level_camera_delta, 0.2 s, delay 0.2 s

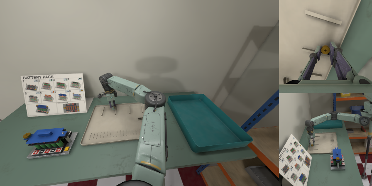R -213 533 556, 0 100 0, -36 0 93, 25. Base. Camera 560, 0 58 81, 100 0 0

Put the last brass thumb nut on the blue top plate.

R500492500500500500476
